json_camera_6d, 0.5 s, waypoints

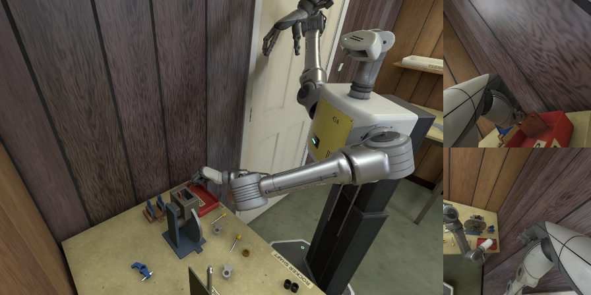R 231 -360 892, -3 85 53, -99 3 -10, 104, tips 9 -10 133, 25 112 135, 7 113 135, -11 113 131. L -134 162 1108, -76 52 39, 65 67 36, 0, tips 17 -40 134, 18 -58 136, 7 -48 68, -11 -46 60. Base. Camera 817, 3 -85 -53
{"right": {"position": [0.231, -0.360, 0.892], "rotation": [0.103, 0.532, -0.841, -0.994, 0.029, -0.103], "gripper": 0.104, "thumb": [0.009, -0.010, 0.133], "index": [0.025, 0.112, 0.135], "middle": [0.007, 0.113, 0.135], "ring": [-0.011, 0.113, 0.131]}, "left": {"position": [-0.134, 0.162, 1.108], "rotation": [0.074, -0.530, 0.845, 0.646, 0.671, 0.364], "gripper": 0.000, "thumb": [0.017, -0.040, 0.134], "index": [0.018, -0.058, 0.136], "middle": [0.007, -0.048, 0.068], "ring": [-0.011, -0.046, 0.060]}, "base": [0.000, 0.000, 0.000]}

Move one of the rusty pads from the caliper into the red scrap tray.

{"right": {"position": [0.231, -0.361, 0.892], "rotation": [0.103, 0.532, -0.840, -0.994, 0.029, -0.103], "gripper": 0.104, "thumb": [0.009, -0.010, 0.133], "index": [0.025, 0.112, 0.135], "middle": [0.007, 0.113, 0.135], "ring": [-0.011, 0.113, 0.131]}, "left": {"position": [-0.130, 0.150, 1.100], "rotation": [0.074, -0.531, 0.844, 0.645, 0.672, 0.365], "gripper": 0.007, "thumb": [0.016, -0.032, 0.133], "index": [0.017, -0.068, 0.134], "middle": [0.007, -0.048, 0.070], "ring": [-0.011, -0.044, 0.064]}, "base": [0.000, 0.000, 0.000]}
